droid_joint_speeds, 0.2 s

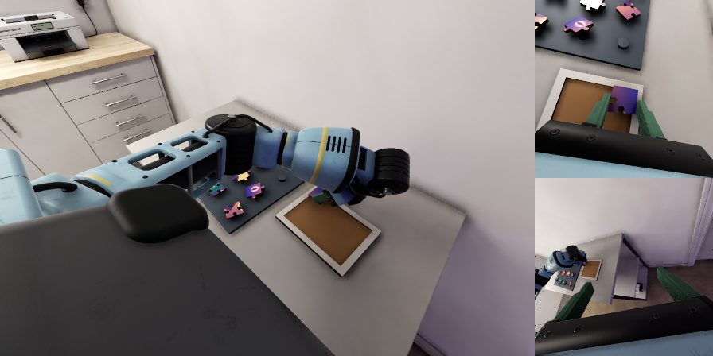R joints 42 65 43 131 106 -100 -148, 360 -377 356, 62 46 -63, 31 -89 -34, 110. L joints 101 22 -88 81 -125 113 140, 563 224 43, 6 58 -81, 100 -10 0, 46. Torso joints 414. Base. Head 44 45. Camera 168 57 503, 51 49 -71, 70 -72 0

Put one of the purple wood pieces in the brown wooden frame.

[0.00, 0.00, 0.00, 0.00, 0.00, 0.00, 0.00, 0.00, -0.03, 0.01, -0.01, 0.00, -0.02, -0.03, 0.01, 0.67, 0.000, 0.000, 0.000, 0.00, 0.00, 0.00]
